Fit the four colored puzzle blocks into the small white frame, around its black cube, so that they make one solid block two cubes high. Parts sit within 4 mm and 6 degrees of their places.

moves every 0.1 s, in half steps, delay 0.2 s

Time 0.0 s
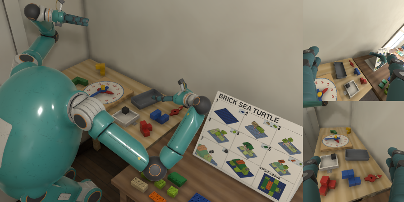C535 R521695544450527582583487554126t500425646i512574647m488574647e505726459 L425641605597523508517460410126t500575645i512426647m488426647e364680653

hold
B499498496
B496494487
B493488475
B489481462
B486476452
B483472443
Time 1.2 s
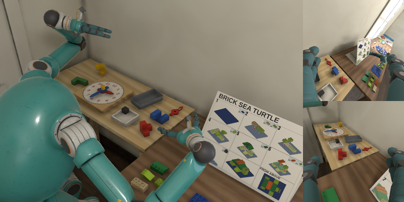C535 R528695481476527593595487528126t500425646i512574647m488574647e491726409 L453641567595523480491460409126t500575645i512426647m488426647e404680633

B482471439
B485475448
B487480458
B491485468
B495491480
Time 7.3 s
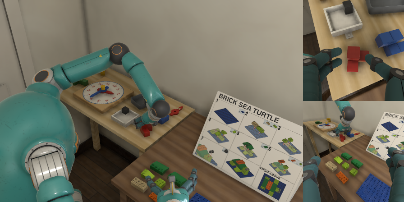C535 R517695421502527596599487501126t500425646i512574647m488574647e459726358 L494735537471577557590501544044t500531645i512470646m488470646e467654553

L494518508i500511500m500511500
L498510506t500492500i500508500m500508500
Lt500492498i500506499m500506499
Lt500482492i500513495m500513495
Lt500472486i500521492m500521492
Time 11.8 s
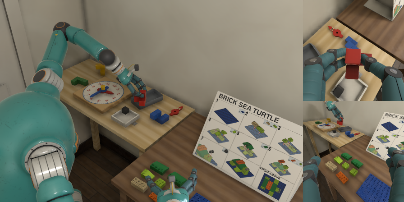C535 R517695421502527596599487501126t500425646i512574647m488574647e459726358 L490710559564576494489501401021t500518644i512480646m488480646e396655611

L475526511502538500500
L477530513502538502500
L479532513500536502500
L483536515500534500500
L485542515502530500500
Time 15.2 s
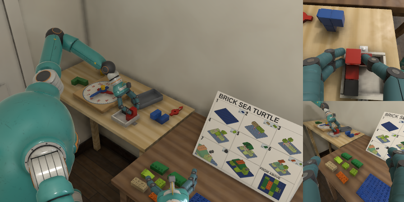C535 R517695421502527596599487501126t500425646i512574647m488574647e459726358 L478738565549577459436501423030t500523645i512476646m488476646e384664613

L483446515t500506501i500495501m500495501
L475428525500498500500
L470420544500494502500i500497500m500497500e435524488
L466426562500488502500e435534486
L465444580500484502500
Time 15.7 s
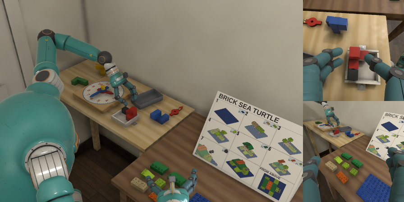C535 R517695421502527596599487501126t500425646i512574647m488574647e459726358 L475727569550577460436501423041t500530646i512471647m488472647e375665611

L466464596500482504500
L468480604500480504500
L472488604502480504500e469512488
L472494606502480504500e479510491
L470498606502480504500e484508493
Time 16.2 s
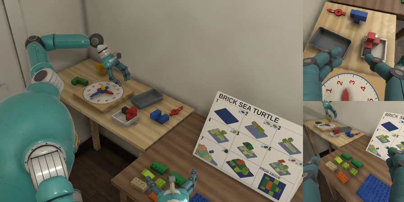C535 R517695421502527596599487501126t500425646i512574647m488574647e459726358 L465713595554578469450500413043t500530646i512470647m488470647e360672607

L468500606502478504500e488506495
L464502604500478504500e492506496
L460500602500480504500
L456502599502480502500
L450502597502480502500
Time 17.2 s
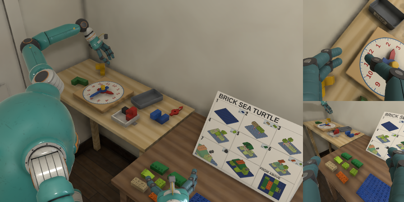C535 R517695421502527596599487501126t500425646i512574647m488574647e459727358 L441713651557582492487500401043t500530646i512470647m488470647e354674604

L426518576500480504500
L430524576502482502500
L444534563502488502500
L463540548502494502500
L482542529
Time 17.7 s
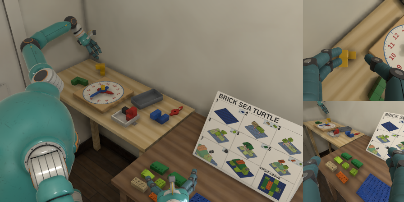C535 R517695421502527596599487501126t500425646i512574647m488574647e458726358 L422718672555583502504500400043t500530646i512470647m488470647e354674605

L497536514e510516505
L500520504e502512500
L500506500
hold
hold
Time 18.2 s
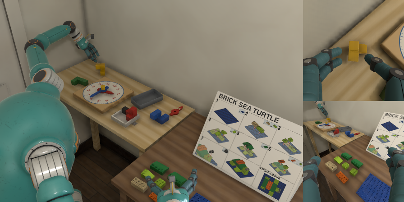C535 R517695421502527596599487501126t500425646i512574647m488574647e459726358 L419726678555584504505501400043t500530646i512470647m488470647e358676607

L508512502498500500500
L516524503
L522534503
L522540501
L518536501498500500500e518498507
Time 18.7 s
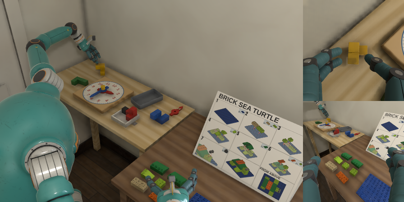C535 R517695421502527596599487501126t500425646i512574647m488574647e459726358 L421730678554584503505500400043t500530646i512470647m488470647e360677607

L514528501t500495500i500504500m500504500e516494505
L510524501t500488500i500512500m500512500
L508520500t500488500i500512500m500512500
L506512500t500498500i500501500m500501500
Lt500491497i500507498m500507498
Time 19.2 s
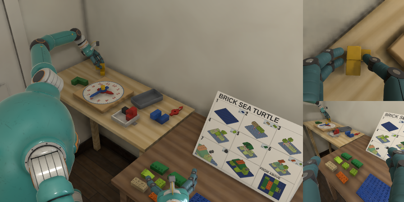C535 R517695421502527596599487501126t500425646i512574647m488574647e459726358 L425738678554584502506499400031t500524646i512476647m488476647e364677609

Lt500480492i500514495m500514495
Lt500470485i500524491m500524491
Lt500471485i500524490m500524490
Lm500524490
L500498500
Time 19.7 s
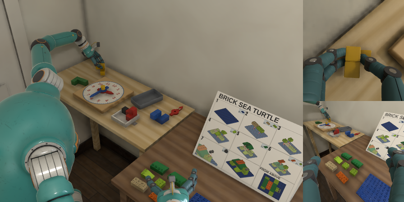C535 R517695421502527596599487501126t500425646i512574647m488574647e459726358 L426739678554584502506499400021t500518645i512480646m488480646e364677609

L500486500
L500470498
L503450490500498498500
L509438477500492498500
L516448461500478500500
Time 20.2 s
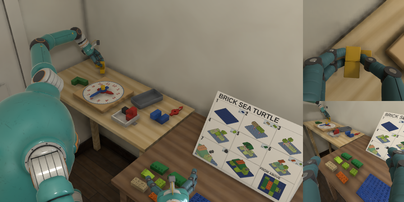C535 R517695421502527596599487501126t500425646i512574647m488574647e459726358 L426735678554584502506499400021t500518645i512480646m488480646e364676609

L525464448500466500500e438488466
L525478448500462500500e448490469
L521486453500462498500
L520492459500462498500
L520494461498462498500
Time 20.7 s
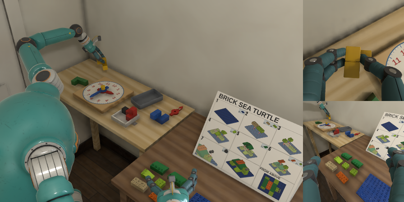C535 R517695421502527596599487501126t500425646i512574647m488574647e459726358 L431724667552584517531500405021t500518645i512480646m488480646e351672602

L520494461498462498500
L520494461498462498500
L520496461498462498500e502480496
L520498461498460498500e508486502
L518498461500460500500e514486505
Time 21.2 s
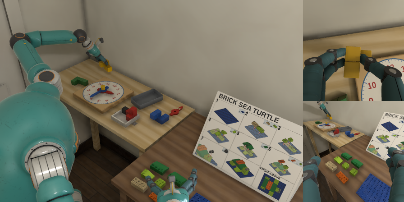C535 R517695421502527596599487501126t500425646i512574647m488574647e459726358 L436722656544583534562499422021t500518645i512480646m488480646e346664598

L518496461500460500500e523488511
L520496463498460498500e525492515
L522498463498460498500e533494520
L520498463498462500500e535496522
L520498461500462498500e543498524
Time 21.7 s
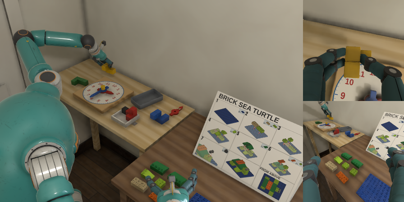C535 R517695421502527596599487501126t500425646i512574647m488574647e459726358 L440722646529584547586498450021t500518645i512480646m488480646e351661600

L520498461500460498500e550500525
L520498461498460500500e558502527
L520498463498462500500
L520498463498462500500
L520498461498460498500
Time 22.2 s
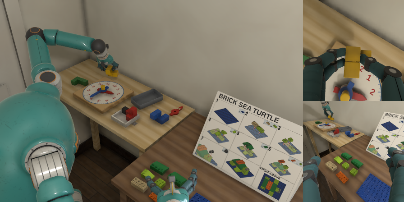C535 R517695421502527596599487501126t500425646i512574647m488574647e459726358 L444721636512584553598498480021t500518645i512480646m488480646e363660606

L520498463500460498500
L520498463500462500500
L522498463498462500500
L520498463498462500500
L520498463500462500500
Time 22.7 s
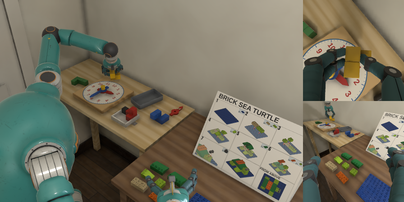C535 R517695421502527596599487501126t500425646i512574647m488574647e459726358 L449721626493584554599498517021t500518644i512480646m488480646e381661611

L520498463500462500500
L520498463498460500500t500473487i500524490
L520500465498460500500e558498497
L520500465500462500500
L518498463500462500500
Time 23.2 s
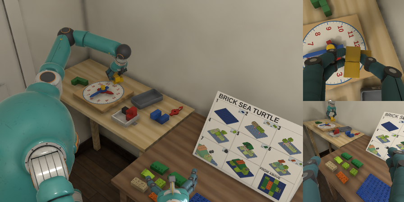C535 R517695421502527596599487501126t500425646i512574647m488574647e459726358 L454720615472585546584498554021t500518645i512480646m488480646e399663613

L518498463498462500500
L520496465498462500500
L520498465500462500500e539498490
L518498465500462500500e535490488
L518498463500462498500e531490488
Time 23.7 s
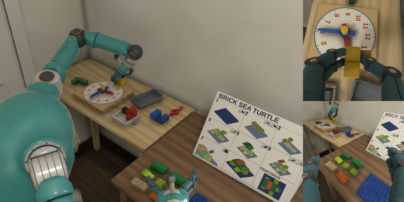C535 R517695421502527596599487501126t500425646i512574647m488574647e459726358 L459719605458585532559499580021t500518645i512480646m488480646e412664611

L518498465498460498500e529492488
L518498465498462500500e529488486
L518498465498462500500e525480485
L518498465500462500500e523474483
L518498467500462500500e521480485
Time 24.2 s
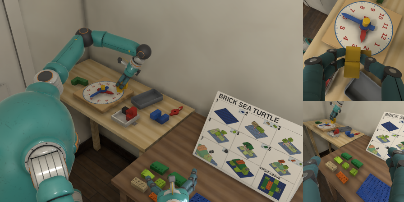C535 R517695421502527596599487501126t500425646i512574647m488574647e459726358 L463719595450585517530499595021t500518645i512480646m488480646e421661607

L518496465498462500500e517490489
L516498465498462500500e514498493
L516498465498462498500
L518500465500462498500
L518500465500462500500
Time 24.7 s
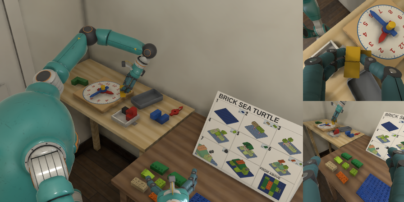C535 R517695421502527596599487501126t500425646i512574647m488574647e459726358 L468718584447585495490500600021t500518645i512480646m488480646e427657604

L516498465498462500500
L516500465498462500500
L516500465498462500500
L516500465498462500500
L516500463498462500500
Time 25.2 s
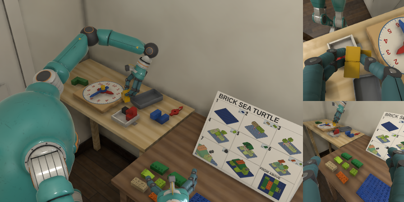C535 R517695421502527596599487501126t500425646i512574647m488574647e459726358 L473718574452585476455500589021t500518645i512480646m488480646e428658603

L518502459498462500500
L521502451500466500500
L525502446500472498500e510494493
L523502453500482498500e515490489
L516502465498492500500
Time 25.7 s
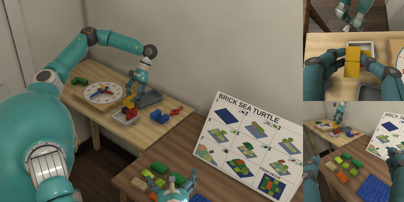C535 R517695421502527596599487501126t500425646i512574647m488574647e459726358 L478719563462584462429501571021t500518645i512480646m488480646e428658603

L509502479498498500500
hold
hold
hold
hold
L484500503
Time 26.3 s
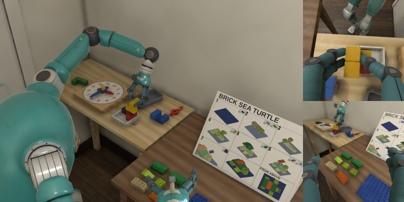C535 R517695421502527596599487501126t500425646i512574647m488574647e459726358 L481719555466584458424501565021t500518645i512480646m488480646e431657601

L466500506500498500500
L456504509
L454508509
L468514506
L486518503
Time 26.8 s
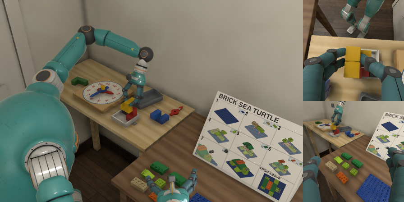C535 R517695421502527596599487501126t500425646i512574647m488574647e459726358 L474720556466584458423502564021t500518645i512480646m488480646e425657604

L496522500
L500524500
L500524498
L500522498
L500522500t500474487m500525489
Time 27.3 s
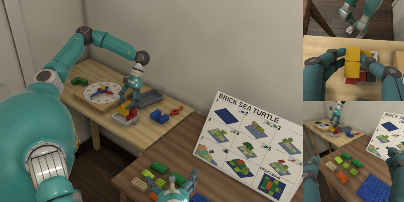C535 R517695421502527596599487501126t500425646i512574647m488574647e459726358 L471725557466584458423501564021t500518645i512480646m488480646e422658606

L500522500
L500522502
L500522502
L500522502
L500522500
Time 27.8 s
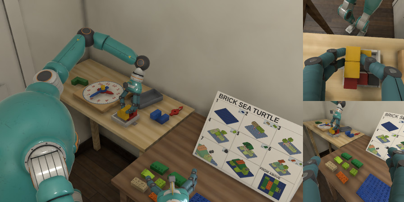C535 R517695421502527596599487501126t500425646i512574647m488574647e459726358 L471731557466584458423501564021t500518645i512480646m488480646e423660606

L502522500
L502520500
L500510500
L500502500
hold
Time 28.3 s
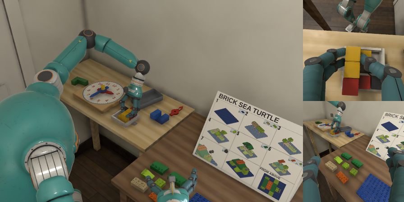C535 R517695421502527596599487501126t500425646i512574647m488574647e459726358 L471737557466584458423501564021t500518645i512480646m488480646e425663606

hold
Lt500486495i500513496m500513496
Lt500500501i500501500m500501500
Lt500501500i500499500m500499500
Lt500502500i500497500m500497500
Lt500503499i500496500m500496500
Lt500506500i500495500m500495500
Lt500506500i500497500m500497500
hold
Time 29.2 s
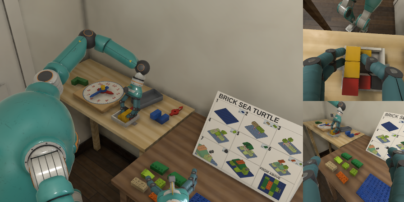C535 R517695421502527596599487501126t500425646i512574647m488574647e459726358 L471737557466584458423501564027t500521645i512477647m488477647e425663606

hold
hold
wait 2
L502486504
L506468506t500505500i500495500m500496500
L513448509502502500500t500513500i500487500m500487500
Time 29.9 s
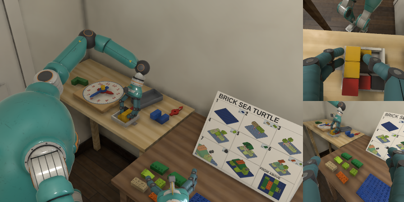C535 R517695421502527596599487501126t500425646i512574647m488574647e459726358 L471737557466584458423501564036t500527645i512474647m488474647e425663606

L517438511502508502500t500517500i500483500m500483500e511474487
L520446505500520502500i500486500
L524460499500532504500t500508500
L526472497500536504500m500496500
L526480495500536504500
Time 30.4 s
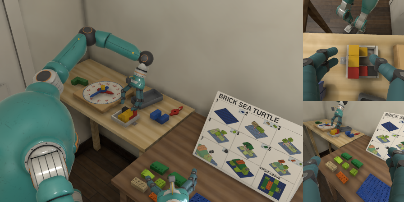C535 R517695421502527596599487501126t500425646i512574647m488574647e459726358 L475724559463584461428501569065t500542645i512460647m488460647e427658604

L528484492500536504500
L532488492500538504500
L532492492500536504500
L532494492500536502500
L532496492500536502500
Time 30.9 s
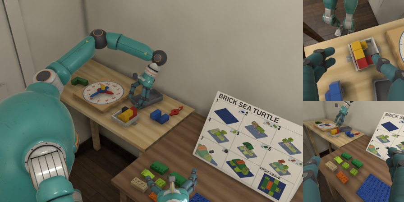C535 R517695421502527596599487501126t500425646i512574647m488574647e459726358 L482719558449583476456499590071t500545645i512456647m488456647e442658595

L532498492500536504500e549496447
L534498492502536504500e545488441
L533496490502536502500e539486442
L532498492500536502500e537488442
L532498492500536502500e533490442
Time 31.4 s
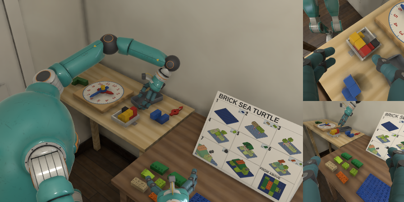C535 R517695421502527596599487501126t500425646i512574647m488574647e459726358 L491717556441581495489498599071t500545645i512456647m488456647e455658581

L532500492500536502500e531496444
L532500492502536504500e527498442
L532502492502536504500e525500442
L532502492500538502500e523504451
L532504492500538502500e518510459
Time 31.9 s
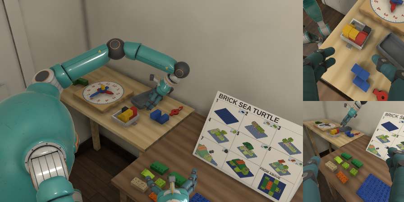C535 R517695421502527596599487501126t500425646i512574647m488574647e459726358 L499717555441579514520498598071t500545645i512456647m488456647e464656565

L532508494500536502500e518514461
L530512494500536504500
L528516496500536504500
L524526499500532502500
L518534501500526502500
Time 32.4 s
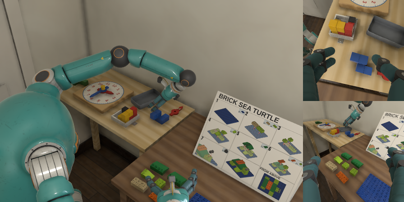C535 R517695421502527596599487501126t500425646i512574647m488574647e459726358 L508718553447578534552499585071t500545645i512456647m488456647e469659553

L510536503500514500500
L504532504
L500518502
hold
L500500500
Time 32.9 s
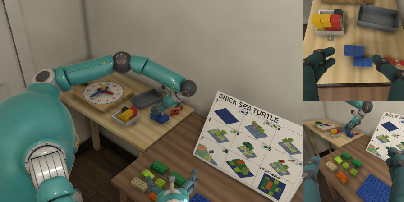C535 R517695421502527596599487501126t500425646i512574647m488574647e459726358 L513727554454577545570500572071t500545645i512456647m488456647e471664550

L500500500500502500500
hold
hold
L496512504
L491524511502500500500
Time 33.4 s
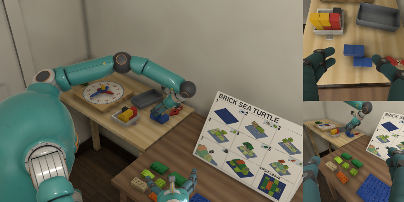C535 R517695421502527596599487501126t500425646i512574647m488574647e459726358 L513728554455577545570500571071t500545645i512456647m488456647e471664550

L487534515
L485538517
L487534515
L489528511t500496500i500504500m500504500
L490522509t500488500i500512500m500512500
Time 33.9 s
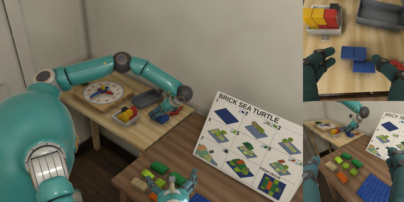C535 R517695421502527596599487501126t500425646i512574647m488574647e459726358 L510735557454576546570499571071t500545645i512456647m488456647e470665554

L492518508t500488500
Lt500497500i500502500m500502500
Lt500491499i500507499m500507499
L500500500t500480495i500515497m500515497
Lt500469490i500524494m500524494
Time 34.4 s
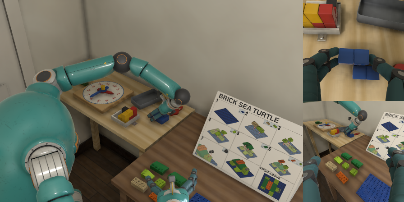C535 R517695421502527596599487501126t500425646i512574647m488574647e459726358 L508740559455576546570499571053t500536646i512465647m488465647e470667557

Lt500469489i500524493m500524493
Li500525493m500525493
L500498500t500472491i500524494m500524494
L500486500i500523494m500523494
L500472500500502502500t500473491
L498454500500506500500i500522495m500522495
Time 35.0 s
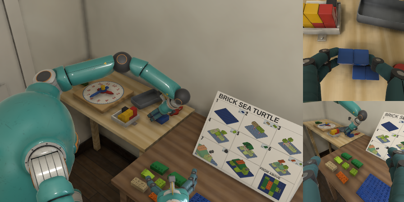C535 R517695421502527596599487501126t500425646i512574647m488574647e459726358 L508740559454576546570499571049t500533645i512467646m488467646e470667557

L496442500500512500500t500474492
L492448500500524500500
L488464501500534500500
L486474501500536500500
L488478501500536500500e479458513
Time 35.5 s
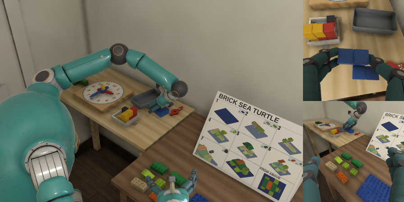C535 R517695421502527596599487501126t500425646i512574647m488574647e459726358 L507728559461576552579499561049t500533645i512467646m488467646e467658559

L488480501500536502500
L486478501500538502500
L486480503500538500500
L486480505500536500500
L488480505500536500500t500475492i500521495m500521495
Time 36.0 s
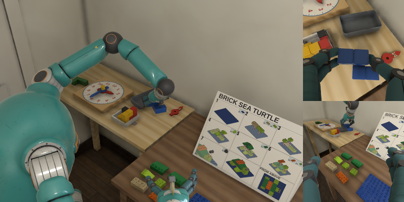C535 R517695421502527596599487501126t500425646i512574647m488574647e459726358 L503721560481576562596500529049t500533645i512467646m488467646e460647564

L490480507500538500500
L493482510500538500500
L495482514500536500500
L499486518500536500500
L503492520500536502500e469504546
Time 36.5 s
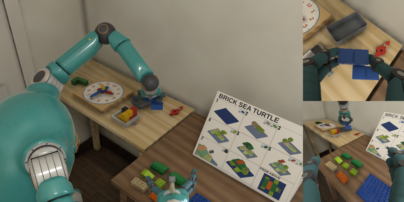C535 R517695421502527596599487501126t500425646i512574647m488574647e459726358 L501716562504576565600500494049t500533645i512467646m488467646e452640571

L501498522500536502500e467510550
L497500522500538500500
L489500517500538500500
L481498511500536500500e451518555
L476498507500536500500
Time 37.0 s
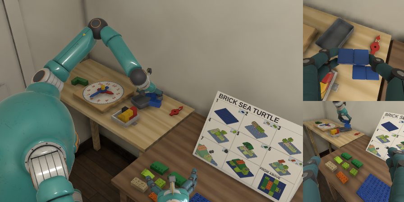C535 R517695421502527596599487501126t500425646i512574647m488574647e459726358 L501715568526576559591500459049t500533645i512467646m488467646e443640583

L474500507500536500500
L476500503500538500500
L476500503500538500500
L474498503500536500500
L474500502500536502500
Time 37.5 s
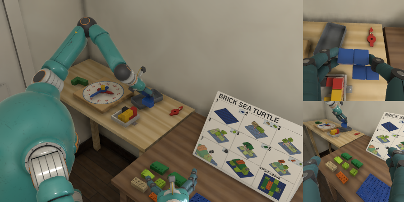C535 R517695421502527596599487501126t500425646i512574647m488574647e459726358 L495715569545576546571500430049t500533645i512467646m488467646e428644597

L476500501500536502500e432532540
L476500501500538500500e426536536
L476502503498538500500e422530529
L476500503498536500500
L476500501500536500500
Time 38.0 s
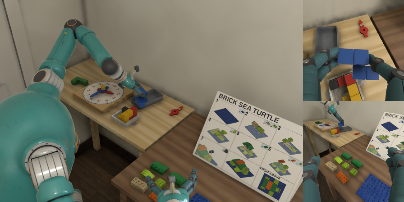C535 R517695421502527596599487501126t500425646i512574647m488574647e459726358 L489715569558577527542500409049t500533645i512467646m488467646e410651607

L476502501500538502500
L476502503500538502500
L476502503500538500500
L476504503500538500500
L478504505500538502500
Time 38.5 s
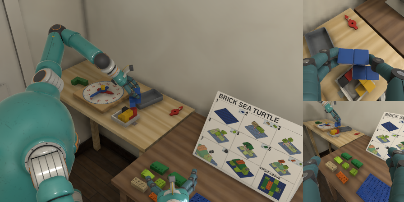C535 R517695421502527596599487501126t500425646i512574647m488574647e459726358 L483715569563577505508500400049t500533645i512467646m488467646e389659612

L478502505500538502500
L478504503500538500500
L476506505500538500500
L478506505500538502500e474520496
L478506505500538502500e480520497
